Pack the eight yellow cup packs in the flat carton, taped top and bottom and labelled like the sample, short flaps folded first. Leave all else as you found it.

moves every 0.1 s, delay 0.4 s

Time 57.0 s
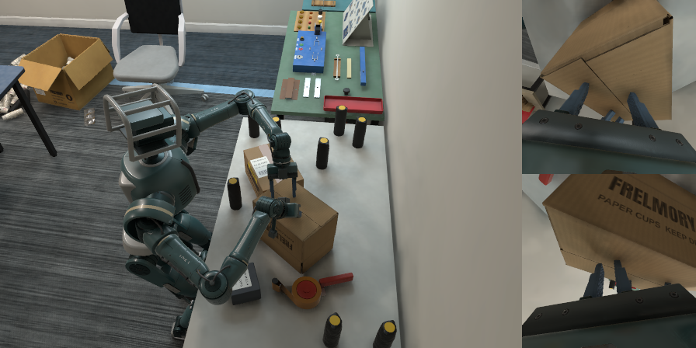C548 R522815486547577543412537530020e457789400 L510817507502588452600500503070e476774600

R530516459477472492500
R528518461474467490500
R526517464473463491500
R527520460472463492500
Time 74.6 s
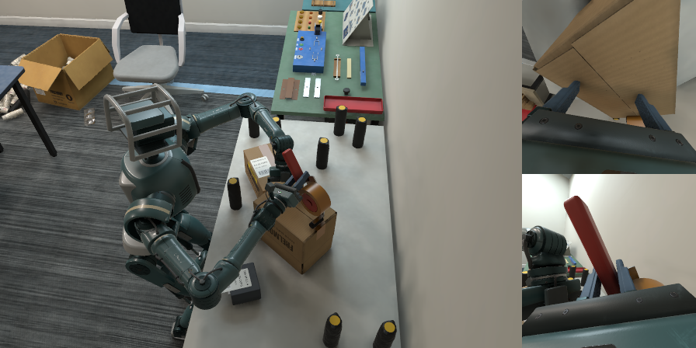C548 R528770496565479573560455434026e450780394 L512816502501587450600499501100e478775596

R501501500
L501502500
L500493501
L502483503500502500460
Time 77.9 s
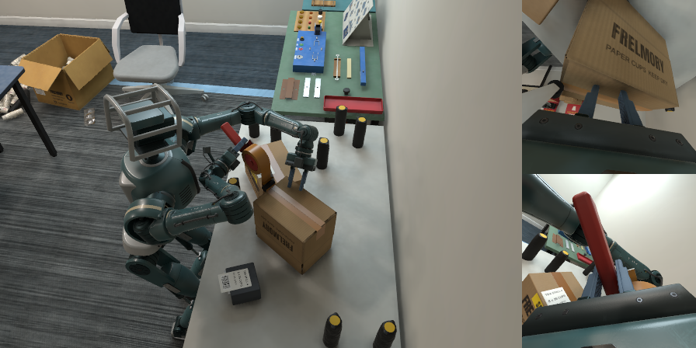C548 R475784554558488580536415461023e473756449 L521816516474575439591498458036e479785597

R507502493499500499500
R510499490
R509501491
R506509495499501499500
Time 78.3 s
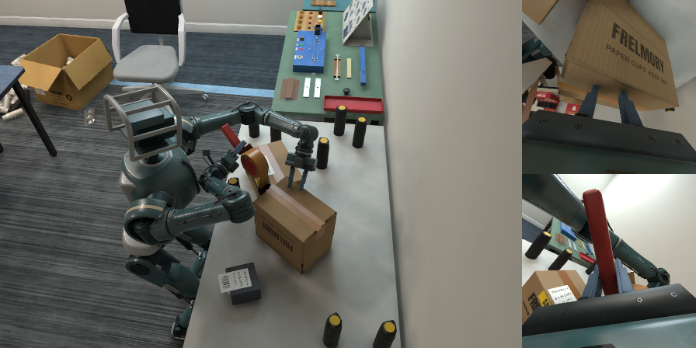C548 R474789555558488580536416461023e474760453 L521816516474575439591498458036e479785597

R504519497
R503524498497501497500
R503522497498500498500
R508508493502501502500
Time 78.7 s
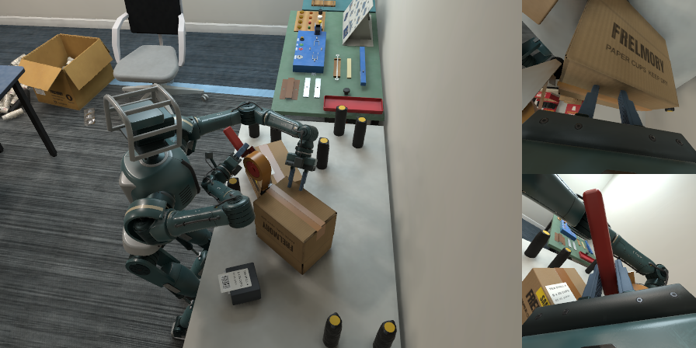C548 R477790552558488580537416460023e474761448 L521816516474575439591498458035e479785597

R513493487506501506500
R516484484509501507500
R516483484509501508500
R516483484509501508500e495498476
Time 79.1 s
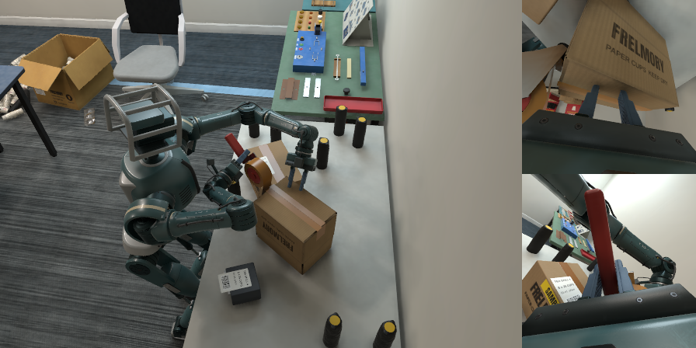C548 R477799551558487580538417460023e476767450 L521816516474575439591498458036e479785597

R514483486509501508500e495498480
R505486497506501506500e498499497
R493489509503501503500e502498514
R483489519502500501500e504497526
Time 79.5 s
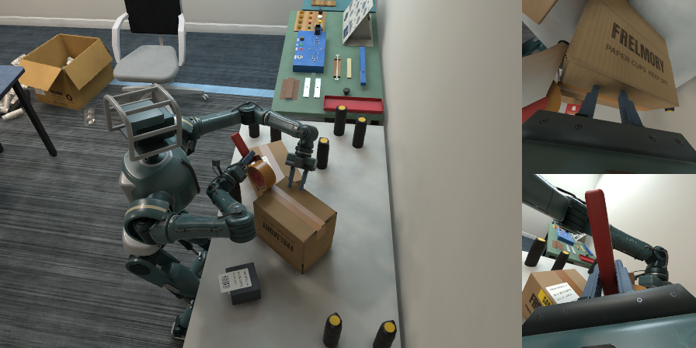C548 R483793546560484578548429448023e476770441 L522816516474575439591498458035e479785597

R483490519502500501500e504499526
R490493512e502499517
Re500498506
R500499501500500500500
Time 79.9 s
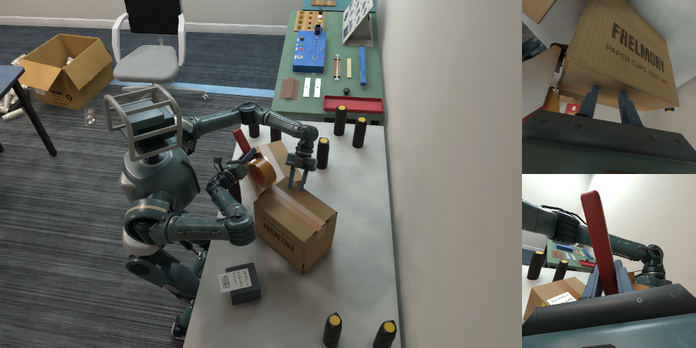C548 R482787546563482576553439442022e475769438 L522816516474575439591498458035e479785597

hold
hold
R500509500495499495500
R501518499491499491500
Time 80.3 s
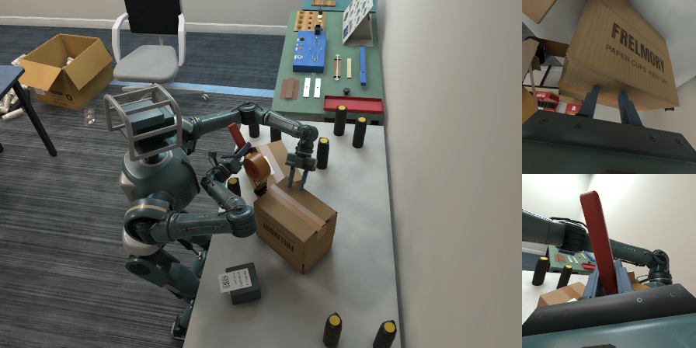C548 R479785550563481576554440441022e476769446 L522816516474575439591498458035e479785597

R502520498489500490500
R504517496491500492500
R506510493494500495500
R510503490
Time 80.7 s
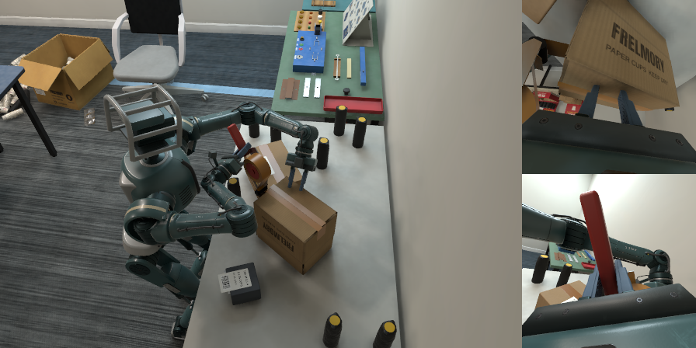C548 R479788550562482577552436443022e476769446 L522816516474575439591498458035e479785597

R512495488503500503500
R515490486506501506500
R515487484507500507500
R516487483507501507500e494499476
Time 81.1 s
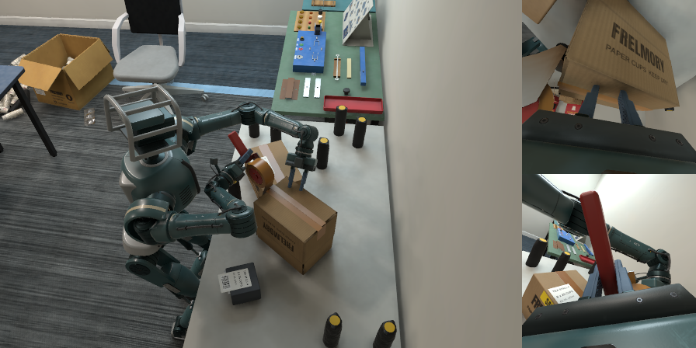C548 R480793548560484578546427450022e476768444 L522816516474575439591498458035e479785597

R518489482508502507500e494500479
R518490484507502506500e494500481
R514494489504501503500e495500488
R509499493
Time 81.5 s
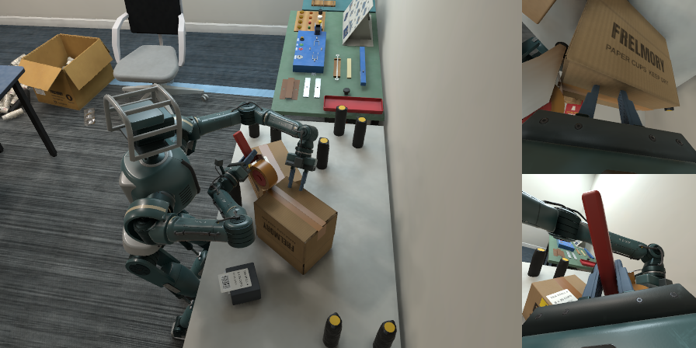C548 R485789543560482578554438443023e475769436 L522816516474575439591497459035e479785597

hold
hold
hold
R499506502494501495500
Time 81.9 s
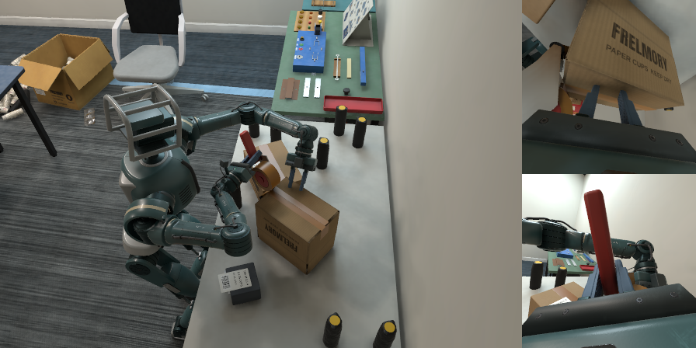C548 R489785539563480575559449437023e473770429 L522816516475575439591497459035e479785597

R492509507490500491500
R487511511488499489500
R484510512488498489500
R483508513489497490500
R485506512490497491500
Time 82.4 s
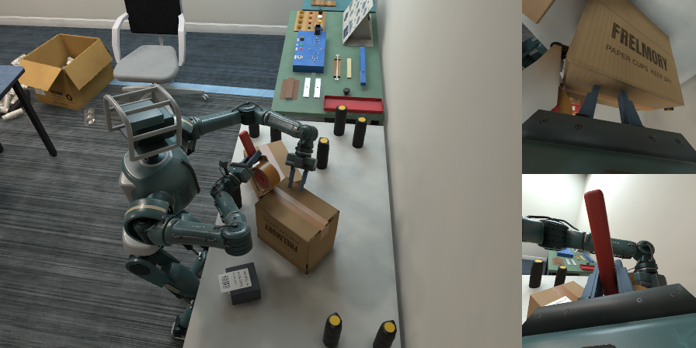C548 R487786539562480576557445439023e473770430 L522816516474575439591497459035e479785597

R493502505
R502498497
R508495492502500502500
R510493491504500503500
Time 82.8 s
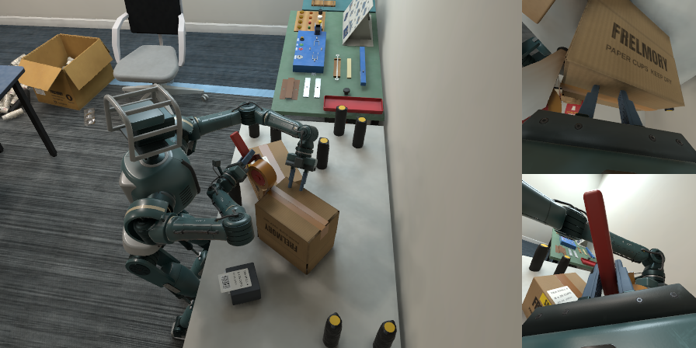C548 R481790544557484581550429450023e474766436 L522816516474575439591498458035e479785597

R510493492504500504500
R509493493503501503500
R506495495501501501500
hold
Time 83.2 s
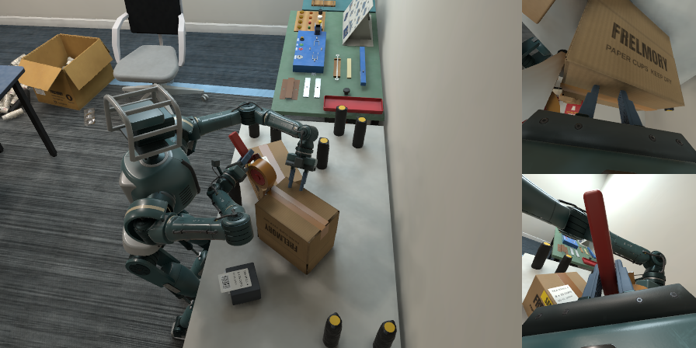C548 R481789543556484581551429451023e474765435 L522816516474575439591497458035e479785597

hold
hold
R491491511500501500500 L499484503
R481480520502501501500 L498463506501501499510
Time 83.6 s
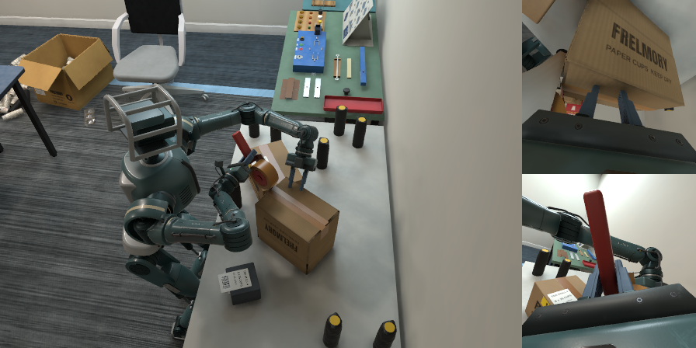C548 R484787541557483581555435447023e473766431 L522816516474575439591497458035e479785597

R480463519502500501500e498474522 L498451519497505494500
R490451508e489464502 L498459533494509487500
R505448496e481463482 L500472537489516477500
R517455486 L500481533485523469500
R532472472501498501500 L501485530483526464500
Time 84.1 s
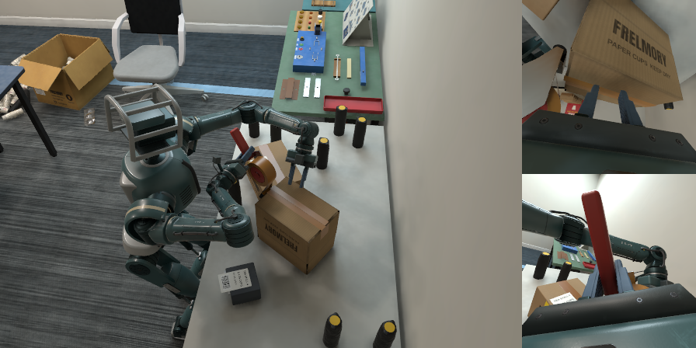C548 R481783545558482580555437446022e474764436 L522809517474575440591498458040e479782597

R543489463502496502500 L501485529484526462500
R549500458503494505500 L501485528486525460500
R549502458504492506500 L501486528487523459500
R547501458505490508500 L501485529489522458500
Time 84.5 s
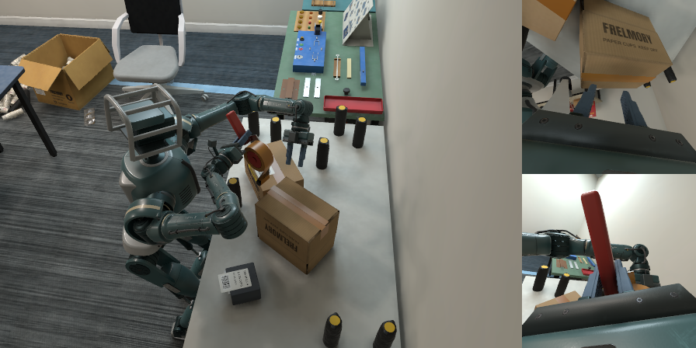C548 R481764545558482580556438445022e467751431 L521796530482573433574465443045e473780608

R547502459504489509500 L501485530490521457500
R548503459503489509500 L501485529492520456500e478509520
R548504458503490510500 L500485530493518455500e478508519
R548503457501492511500 L500484530495517454500e478509517
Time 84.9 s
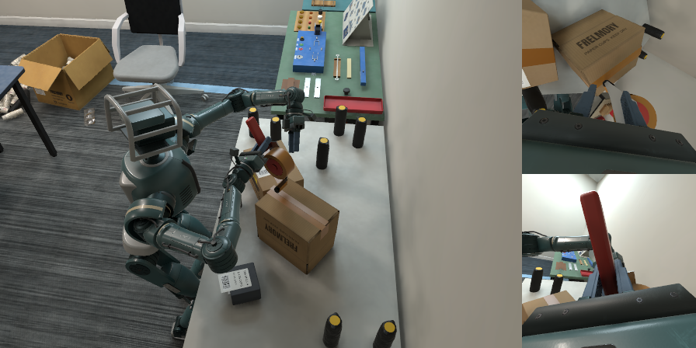C548 R500761529552481583565445447022e461764409 L522790542495563423519425437045e465786619

R545501457498493510500 L500485530497515453500e480507515
R539501453495495511500 L501485530498514453500
R531503447492497513500 L501483532499512454500
R522504440490500515500 L500481539500509460500
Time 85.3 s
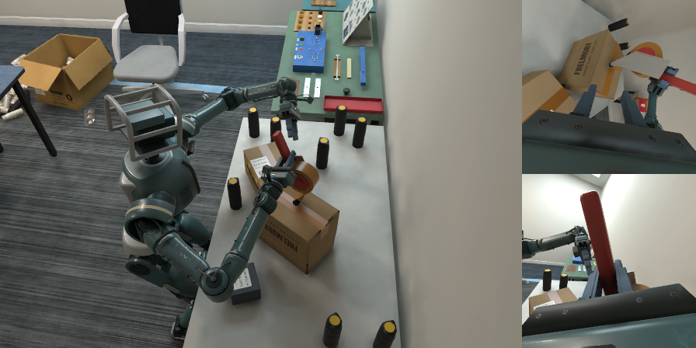C548 R520763511541483590580459456022e457788400 L522783554508552415454426451045e456790627

R514506437488501515500 L498479543501507468500
R511507435487504516500 L498486530501504482500
R511510436485506518500 L499495511500502493500
R511523443483510521500 L500500500
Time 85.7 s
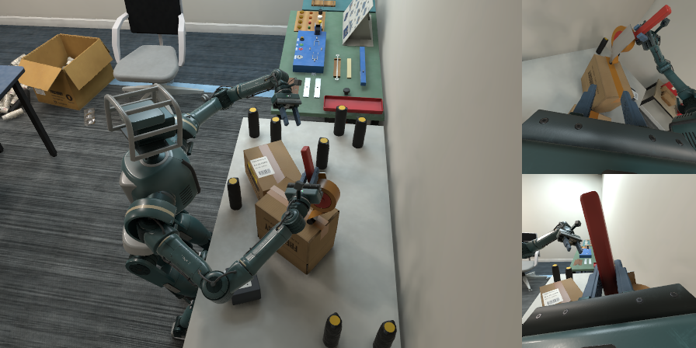C548 R537765491536496593589472464022e457789400 L522777567521538410410472467045e447793633

R510538453481514524500
R509555471480518525500
R507565486481520524500e498487501
R506569495481522523500
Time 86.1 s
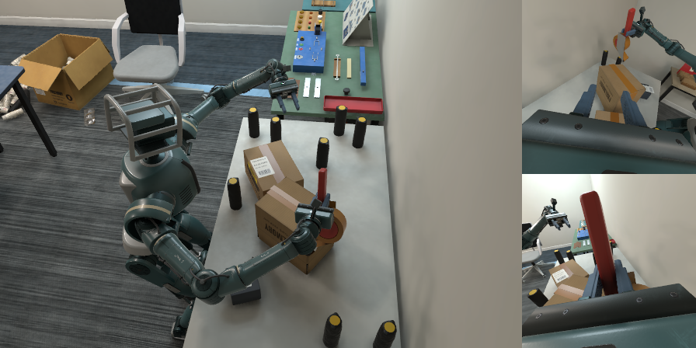C548 R543768465538522590592488464022e453779396 L522771579526532409404501473045e444793635

R505567495481524522500
R504564495481526521500
R503562494482527521500
R502562493483526520500
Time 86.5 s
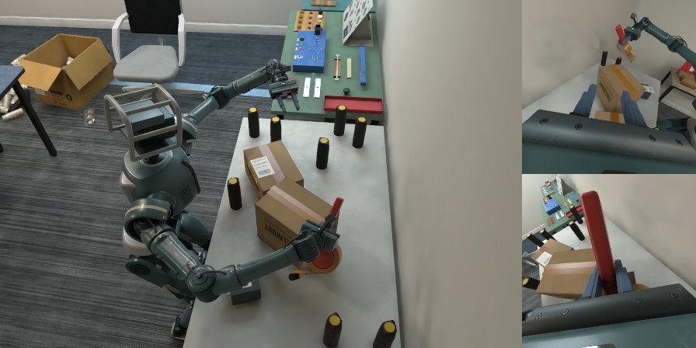C548 R547789450543557570582507443022e451773395 L522771579526532409404501473045e444793635

R502563493483525520500e529499536
R501565494486521517500e530508537
R502564496489516512500
R502565497493509508500
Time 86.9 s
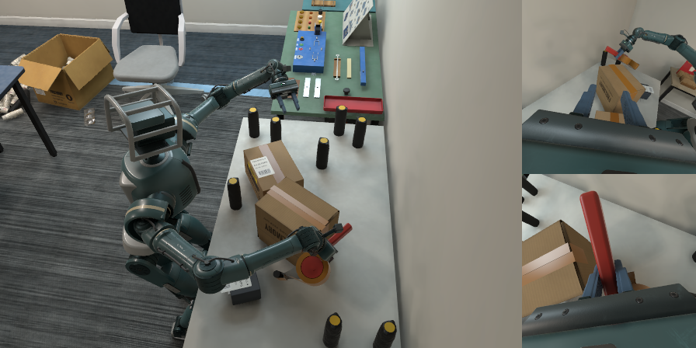C548 R549816448541584536553510416022e456769401 L522771579526532409404501473045e444793635

R504563499
R503559500499501501500
R500552501
R499537500
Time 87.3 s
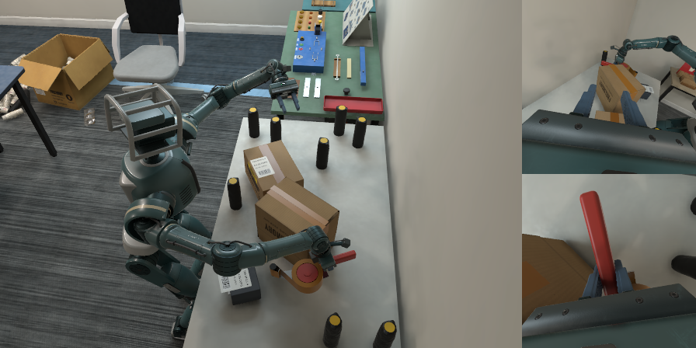C548 R550843446527596508524501403022e467772415 L522771579525532409404500473045e444793635

R499522500
R499508500
hold
R500500500
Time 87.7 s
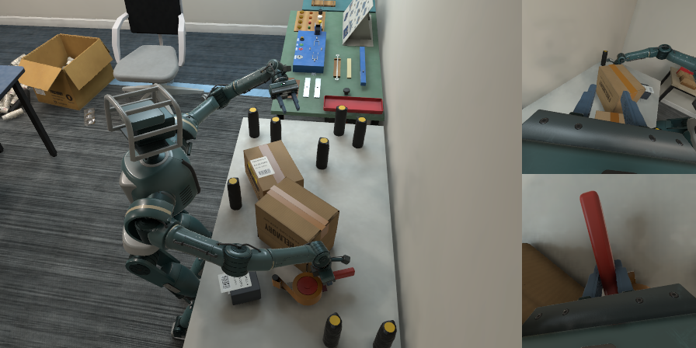C548 R551869445524597504521499402022e471786421 L522771579525532409404500473045e444793635

hold
R501501500500500500528
hold
hold
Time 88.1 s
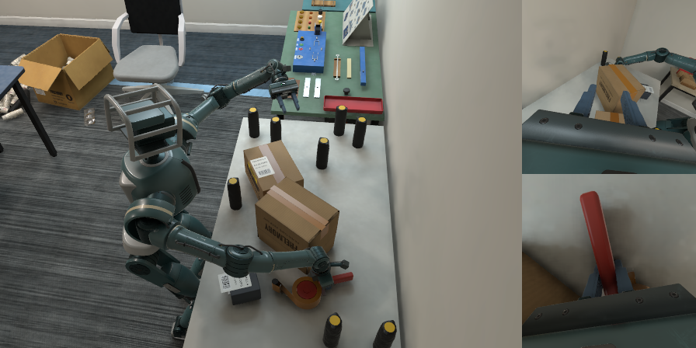C548 R551875445523597504521499402022e472791423 L522771579525532409404501473045e444793635

hold
hold
hold
R500496500
R500478500
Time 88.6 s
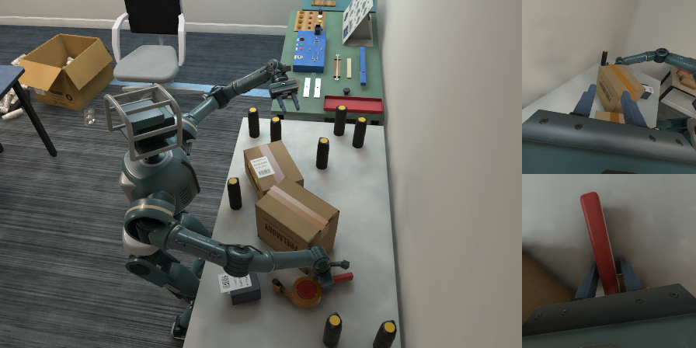C548 R551875446523597504521499402043e472791424 L522771579525532409404501473045e444793635

R500458499500500500495
R500447500501499499500
R500446501502498498500e493468487
R501443502505495496500e488469483
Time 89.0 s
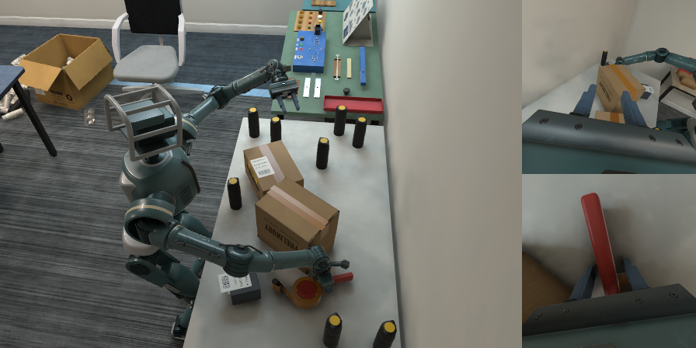C548 R551874445523597504521499402050e472791424 L522771579525532409404500473045e444793635

R501438502507492493500
R500437503509490491500
R497437506510489489500
R490440511511487487500
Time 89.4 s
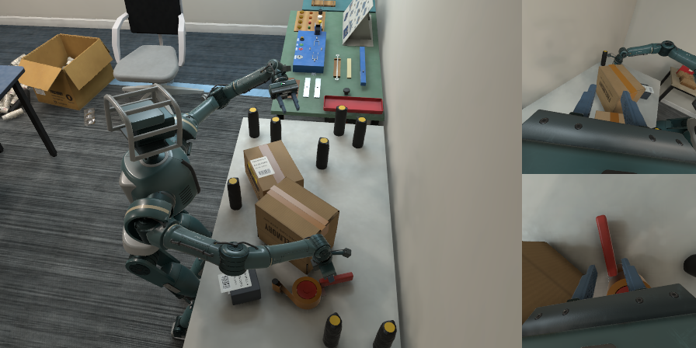C548 R551852446525597507523501403045e470779418 L522771579525532409404501473045e444793635

R481442516512487486500
R470449521512487485500
R463455525511488485500e462495468
R459459527510488484500e463498472
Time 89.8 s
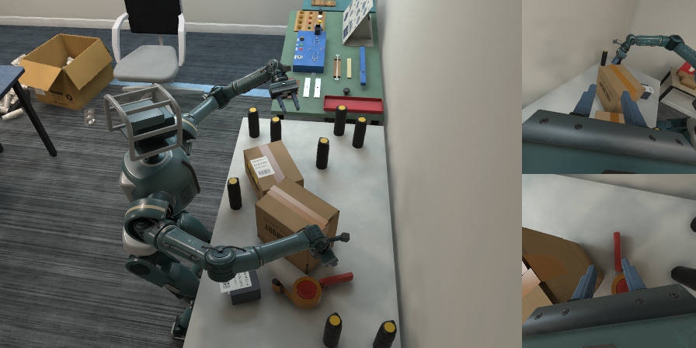C548 R550826447536590523537509408045e462769408 L522771579525532409404500473045e444793635

R458459528510489484500e465500476
R458459527510490484500
R458459526509491485500
R458460526509491485500
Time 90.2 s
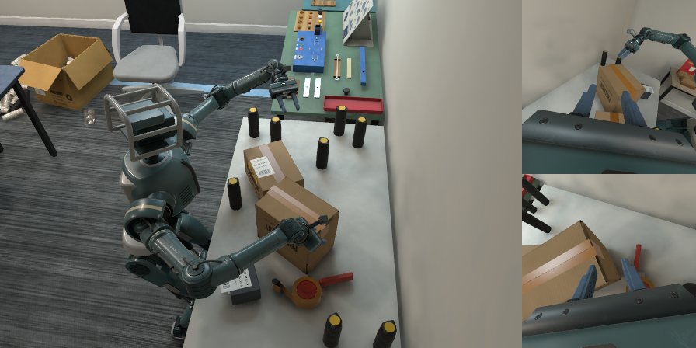C548 R537805456548575545556513418045e448766395 L522771579525532409404501473045e444793635

R458459527509491484500
R457459527509491484500
R459461525509492485500
R474475516506494491500
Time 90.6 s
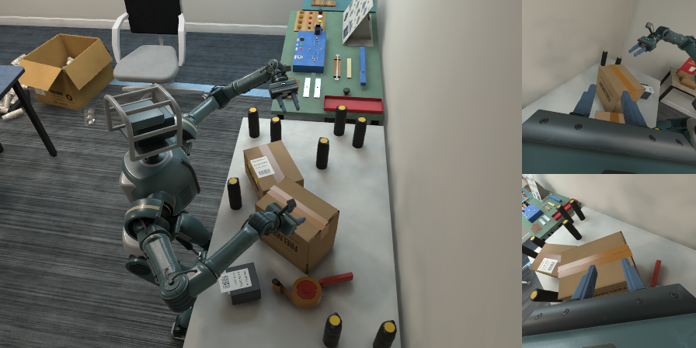C548 R520788467556556561569508428045e434766385 L522771579525532409404501473045e444793635

R490491506
hold
R501501500500500500500
hold
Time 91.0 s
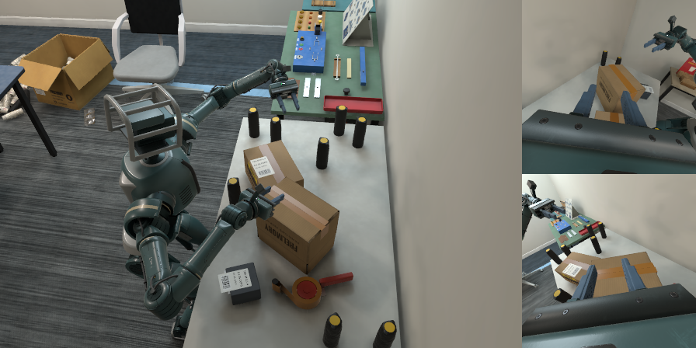C548 R502772478559535573578500437045e424769381 L522771579525532409404501473045e444793635

hold
B500500499
B499503492
B497507479
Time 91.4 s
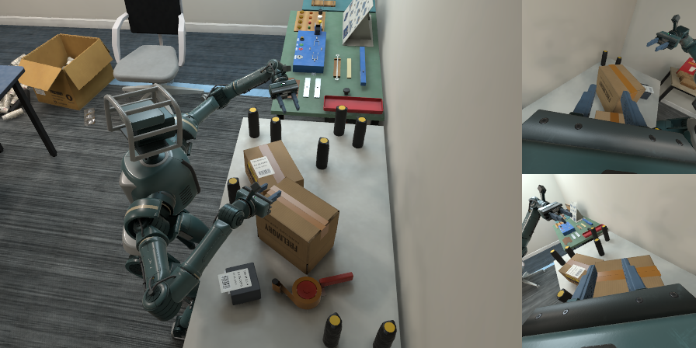C548 R502771478558534574579500438045e423769380 L522771579525532409404501473045e444793635

B495512463
B493516449
B492520437
B492523429
B491524426
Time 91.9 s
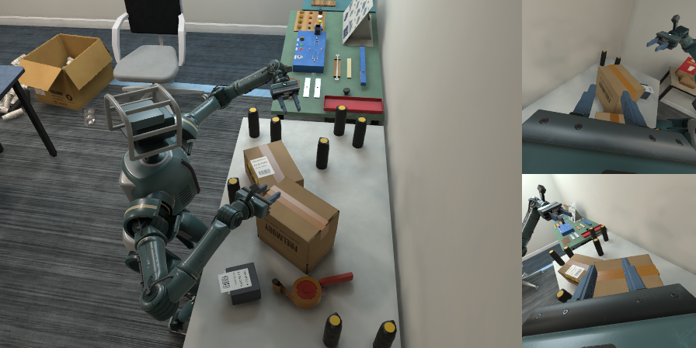C548 R501771477560534573577500436045e420769381 L523771577523532408403501476045e447793635

B491524425
B491523428
B492521435
B494517445
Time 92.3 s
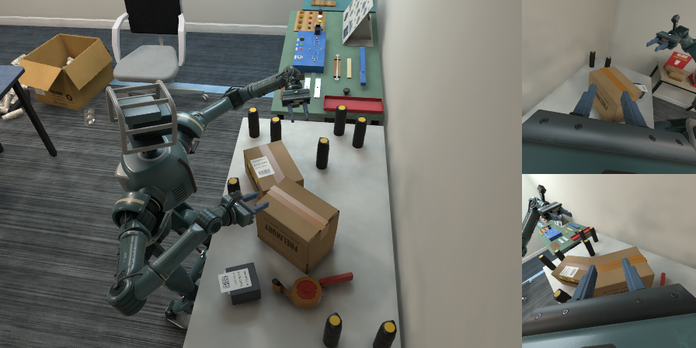C548 R490771466571534561565500424045e395769386 L530771561507532405400501493045e465793631

B495513458
B497508473
B498503488
hold
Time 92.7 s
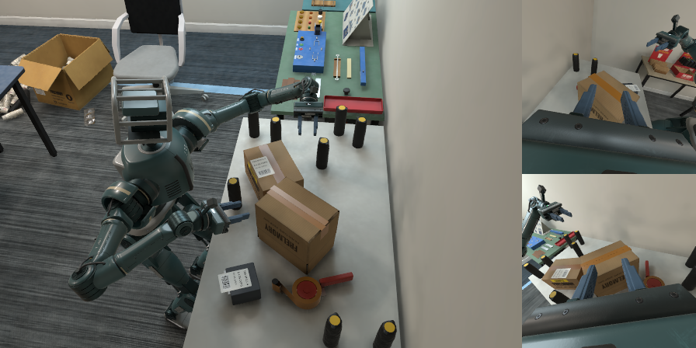C548 R478771458581534547550500413045e366769398 L534771544489532406401501511045e485793624

hold
hold
hold
hold
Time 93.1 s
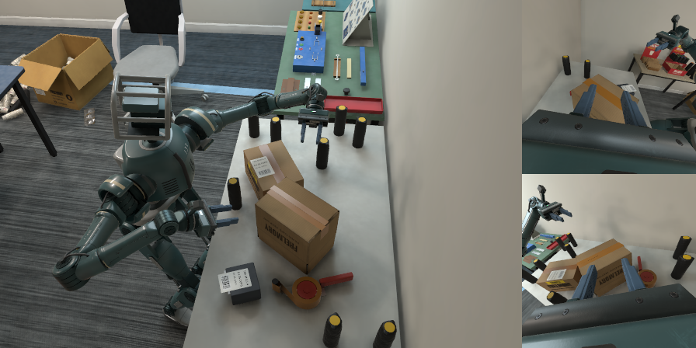C548 R470771454586534538540500408045e355769404 L535771533479532407403501522045e493793619

R505519512500496500500 L495523500500509502500
R510538524500492499500 L491546500499517504500
R513550531500485499500 L491560500498521505500
R512548532501480497500 L490557501497521505500
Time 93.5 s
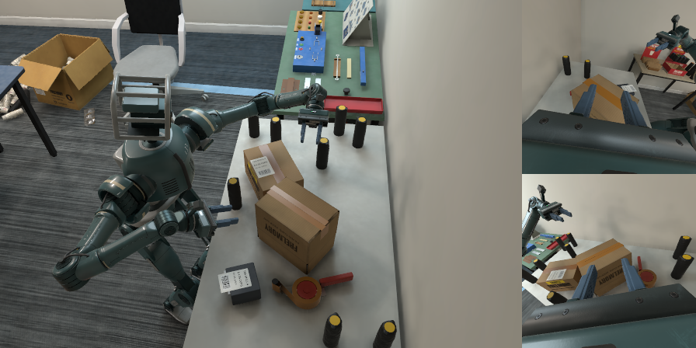C548 R470771453586534538540500409045e355769404 L535771533479532407402501522045e493793619

R511546531503481495500 L489555501495521505500
R511546530505484493500 L489556500493520504500
R512545530506488492500 L491556500491517504500
R512545529507492492500 L491555501491514503500
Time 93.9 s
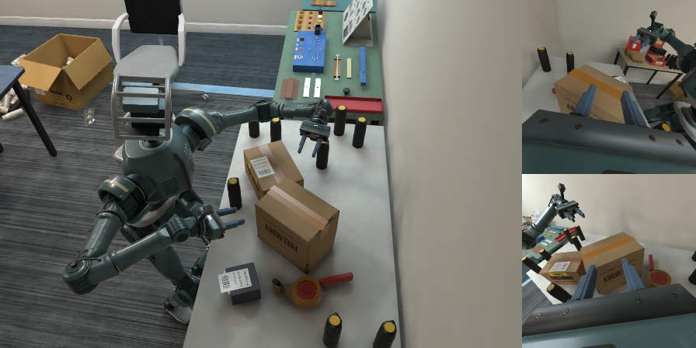C548 R474786463580533551554499416045e361772403 L532789533457528414410496544045e494799616

R513546529507496493500 L492556500494509502500
R513547528506499495500 L494553499497504501500
R513547528504500497500 L496534500
R512545526 L499513500
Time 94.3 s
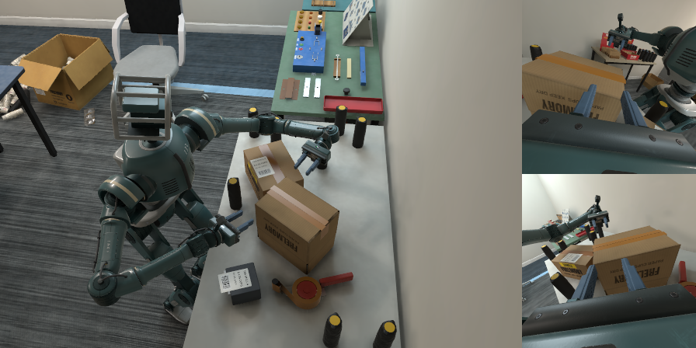C548 R479805476570521568570499429045e373789402 L528812533434515426425497566045e496810606

R507529516
R502511506500500500500
R500501500
hold
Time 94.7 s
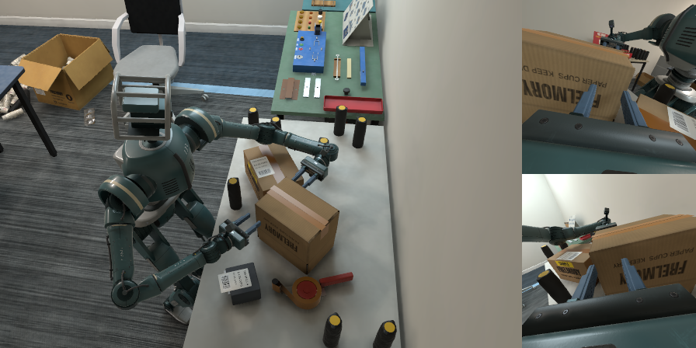C548 R484824488569512571572500430045e381811408 L525829533430510429429500570045e494818600

hold
hold
hold
hold
R500500499
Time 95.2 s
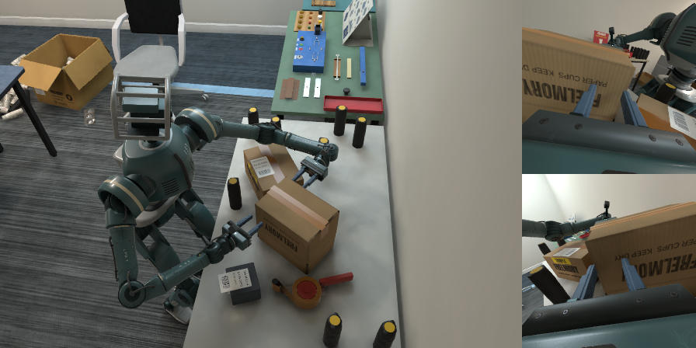C548 R485829491569511571572500430045e384818411 L526829533430511429429499570045e494817600

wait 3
R505500506 L495500495
R510500511 L491500490
R511500512 L490501490500501500500
R508500508 L492500492
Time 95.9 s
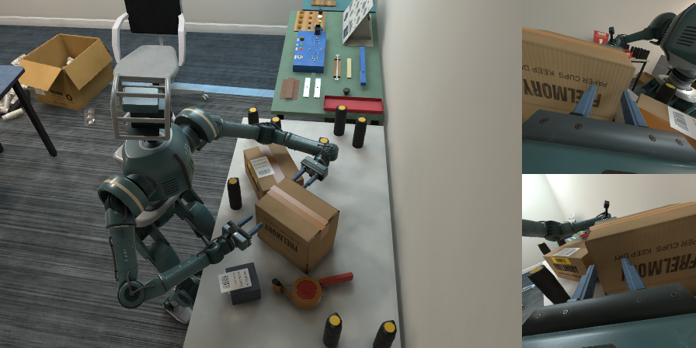C548 R485829490569512571572500430045e384818411 L526829533430511429429499570045e494817600

R506500507 L493500493
R506499506 L494500493
L495500495
R504496504 L495496494500501501500
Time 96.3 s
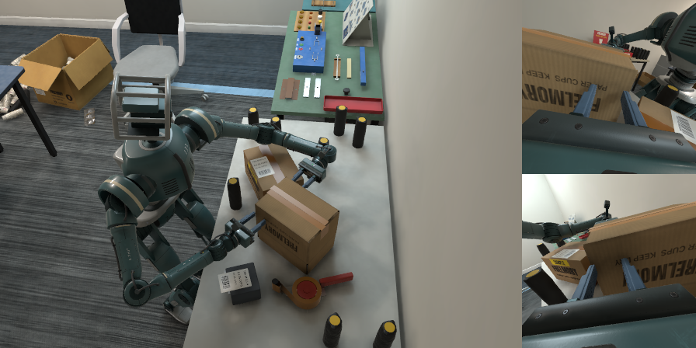C548 R488829494569512571572500430045e389817412 L523829530430511430429499570045e494819601

R506475502504500502500 L496476493502500504500
R508452499507499505500 L497454491505499507500
R510441495510498508500 L498442488508498510500e508480504
R512443492513497510500 L500442485510498513500e510478499
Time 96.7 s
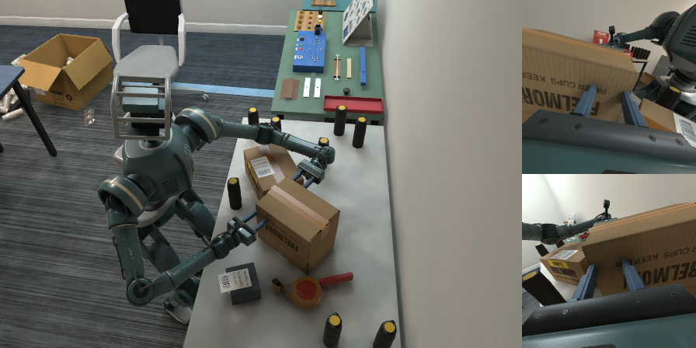C548 R490829495569512571572500430045e391816412 L522829529430511429429499570045e493819602

R514447490514497512500 L501447483510497515500
R514451489514498512500e510473497 L502452482510497515500
R514455488513498512500 L502457481510497515500
R515461487513498513500 L503461480510497515500
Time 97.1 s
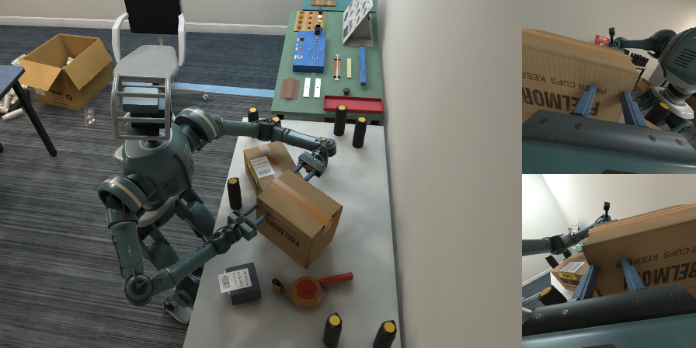C548 R492814493567510573573511432045e393806409 L522814528431510428428488568045e495814603

R516466487513498513500 L504467479510497516500
R516471487513498513500 L505471479510497516500
R516477487513498513500 L505477478510496515500
R517481487512498513500 L505481478510496515500
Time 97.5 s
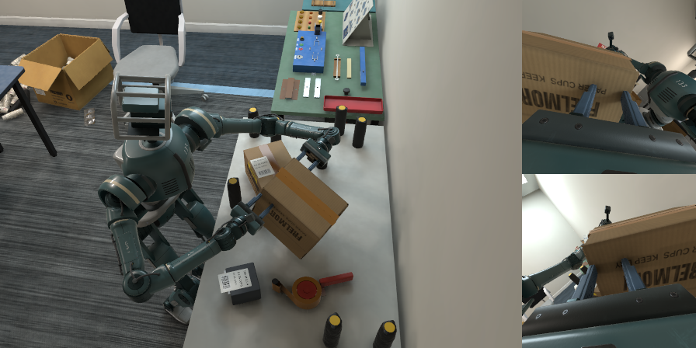C548 R496794486563506578571536440045e396797407 L525794522433506426429463560045e499806601

R517487487512498514500 L506487478510496516500
R518491487512498514500 L507492478509496516500
R518498488511498515500 L507498479509496516500
R518502488511498515500 L507503479510496515500
